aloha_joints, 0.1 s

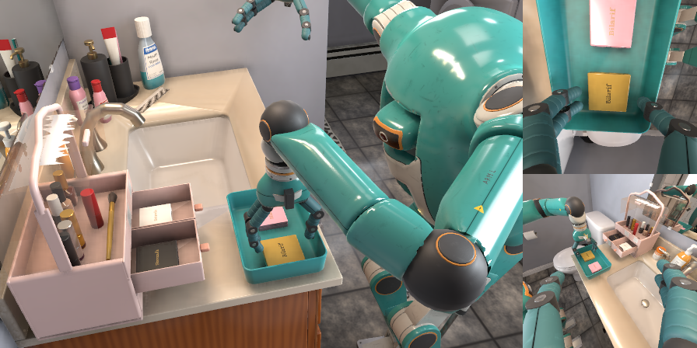R joints -5 102 64 135 123 -46 86, 372 -160 313, 49 73 -49, 85 -51 9, 126, tips 0 -75 146, 12 74 147, -12 74 147. L joints 83 65 -46 119 -91 101 -109, 436 181 53, 2 -3 -100, -100 0 -2, 78, tips 0 48 145, 12 -47 147, -12 -47 147. Torso joints 422. Camera 573 783 642, -14 -80 -59, -98 20 -5
[1.445, 1.128, -0.810, 2.078, -1.589, 1.762, -1.904, 0.62, 0.000, 0.048, 0.145, 0.012, -0.047, 0.147, -0.012, -0.047, 0.147, -0.088, 1.772, 1.120, 2.355, 2.154, -0.802, 1.508, 1.00, 0.000, -0.075, 0.146, 0.012, 0.074, 0.147, -0.012, 0.074, 0.147, 0.422]

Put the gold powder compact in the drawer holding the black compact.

[1.448, 1.114, -0.859, 2.063, -1.614, 1.748, -1.907, 0.62, 0.000, 0.048, 0.145, 0.012, -0.047, 0.147, -0.012, -0.047, 0.147, -0.085, 1.771, 1.124, 2.354, 2.156, -0.805, 1.509, 1.00, 0.000, -0.075, 0.146, 0.012, 0.074, 0.147, -0.012, 0.074, 0.147, 0.421]
